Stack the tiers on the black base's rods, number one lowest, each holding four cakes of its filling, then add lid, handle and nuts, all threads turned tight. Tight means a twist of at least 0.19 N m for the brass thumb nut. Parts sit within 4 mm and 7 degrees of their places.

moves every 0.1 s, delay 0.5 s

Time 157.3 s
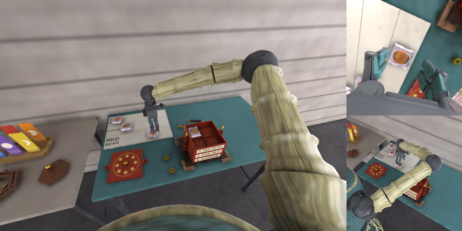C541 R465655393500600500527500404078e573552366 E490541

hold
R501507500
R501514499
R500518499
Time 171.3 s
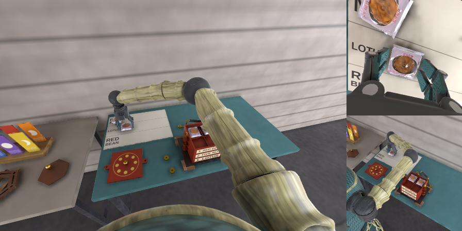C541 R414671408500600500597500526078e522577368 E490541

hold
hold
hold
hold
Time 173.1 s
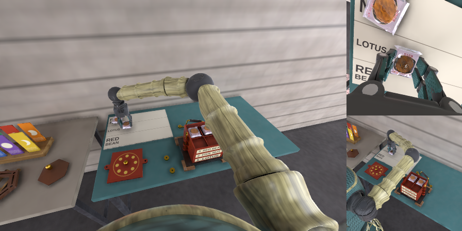C541 R417662407500600500597500526052e525573368 E490541

R544474480
R544476479
R545476479
R545477479
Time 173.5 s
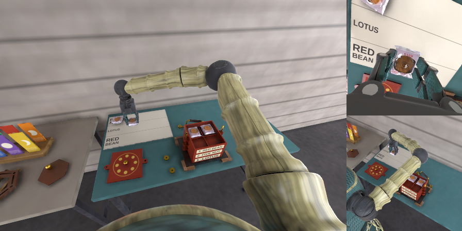C541 R433648400500600501597500526052e543561369 E490541

R546478479
R546479479499501499500
R546480479e548491483
R547481479e549493481
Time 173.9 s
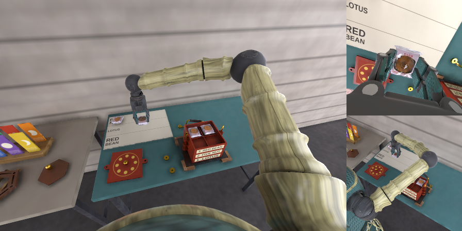C541 R452638391499600501597501525052e565552367 E490541

R547482479e548494479
R547483478
R547485478
R548488478
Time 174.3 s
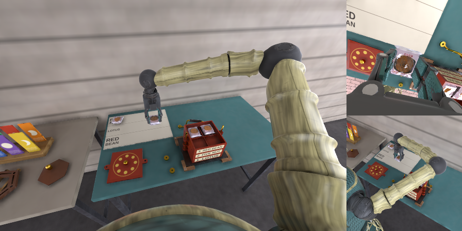C541 R472628382499600500597500524052e586545361 E490541

R549490478
R550494477500501499500
R549498477
R548507478e546519467
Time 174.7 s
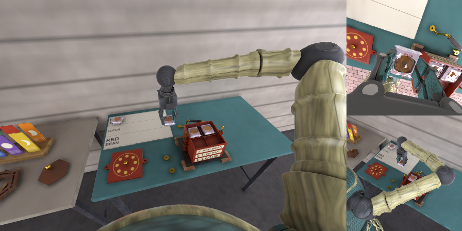C541 R493621373499600500597500524052e607542351 E490541

R545516480
R535528484
R523535489
R510530495
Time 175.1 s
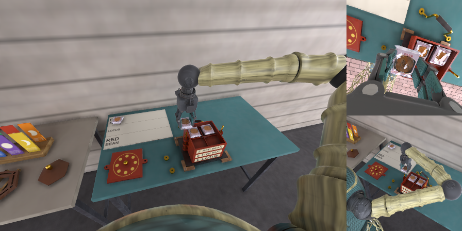C541 R514617363500600501597500524052e629543338 E490541

R503520498499500500500
R500509499
hold
hold
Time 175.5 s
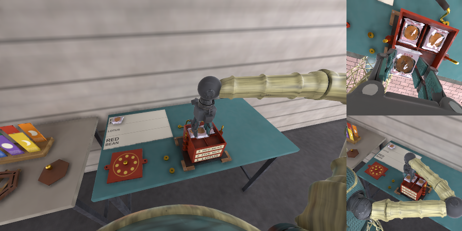C541 R531626356500600501597500523052e646552325 E490541

hold
hold
hold
R499500500
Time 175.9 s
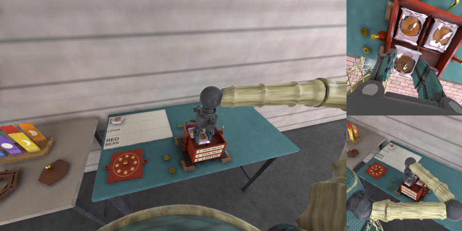C541 R533634355500600500597500523052e648556323 E490541

R498500500
hold
hold
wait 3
R500504498500501500500
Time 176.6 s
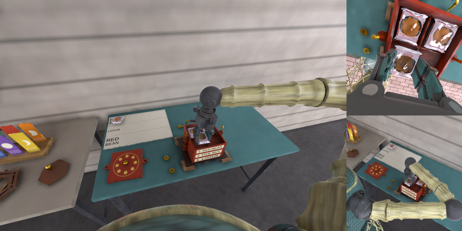C541 R533634355500600500597500523052e648556324 E490541

R500510497
R500517498
R500521499
R500519500
R499514499500500500509
R499507499
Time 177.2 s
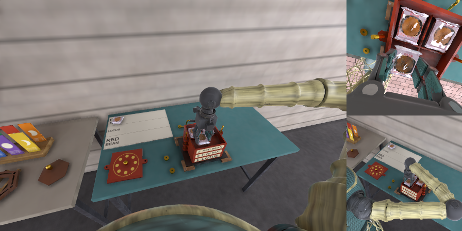C541 R533635354500600500597500523052e648556324 E490541

hold
R500500500
R500500500500500501500
R501497500498500507500
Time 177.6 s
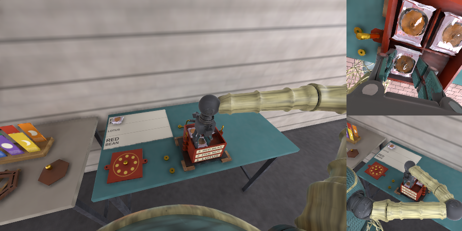C541 R533644354500600500597500523052e648559325 E490541

R501494500496500514505e525517474
R502492500496500518500
R501492500497500517500
R496494499498500511500
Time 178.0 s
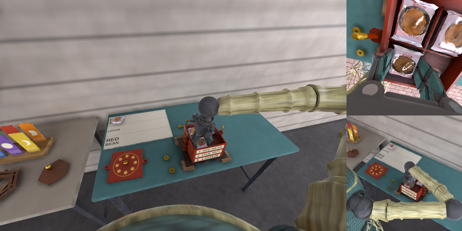C541 R533645354500600500597500523061e647560326 E490541

R492498498
R493500499
hold
R500500499
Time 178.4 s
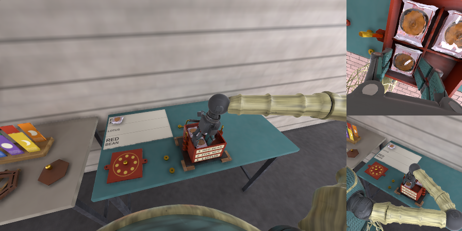C541 R534642354479598495595521522066e655565317 E490541

hold
hold
R499500500
hold
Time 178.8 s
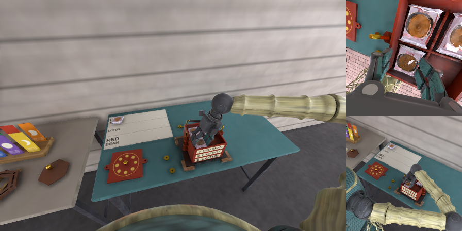C541 R532641354473596494594528522066e659567313 E490541

hold
hold
hold
hold
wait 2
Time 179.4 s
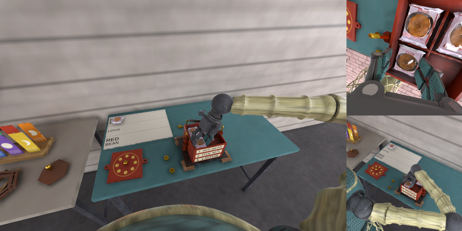C541 R532641354473596494594528522066e658567313 E490541

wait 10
R500493500
R499483500500500499500
R496471502501501495500
R491462504501503491500
R481464509501507488500
R473471514501511487500e460466539
R467480518502514487500
R463488520502515488500
